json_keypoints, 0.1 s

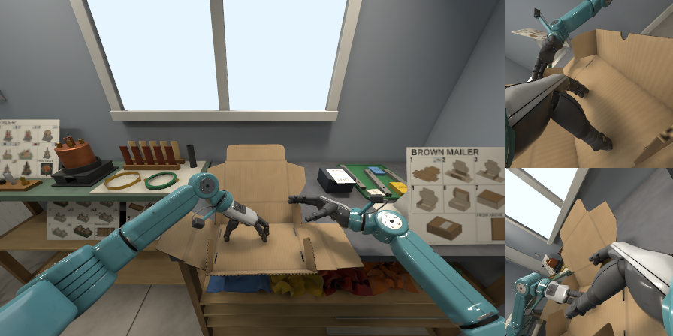R 598 -141 915, -15 99 4, 96 16 -23, 96, tips 15 -12 123, 21 106 124, 5 107 125. L 572 19 815, 1 -3 -100, -2 100 -3, 96, tips 15 13 122, 21 -106 124, 4 -107 125. Base. Head 0 29. Camera 214 0 1259, 88 0 -48, 0 -100 0
{"right": {"points": [615.9, -259.7, 910.6, 542.1, -150.2, 928.8, 653.4, -132.1, 901.8], "thumb": [15.1, -12.3, 122.8], "index": [21.2, 105.6, 124.3], "middle": [5.0, 106.9, 125.2]}, "left": {"points": [570.4, 23.0, 934.5, 571.1, 77.5, 812.8, 573.0, -38.5, 816.3], "thumb": [15.3, 12.7, 121.8], "index": [21.4, -105.7, 124.0], "middle": [4.1, -106.5, 124.7]}, "base": [0.0, 0.0, 0.000], "head": [-0.001, 0.501]}

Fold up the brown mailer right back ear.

{"right": {"points": [576.7, -256.6, 908.1, 510.7, -141.7, 922.4, 623.0, -132.3, 895.0], "thumb": [15.2, -11.6, 123.7], "index": [21.1, 105.6, 124.8], "middle": [4.0, 105.8, 125.2]}, "left": {"points": [572.0, 22.6, 919.8, 570.4, 75.2, 799.1, 573.4, -33.4, 800.6], "thumb": [16.2, 7.3, 122.5], "index": [21.3, -105.8, 124.0], "middle": [2.1, -102.6, 126.3]}, "base": [0.1, -0.2, 0.000]}
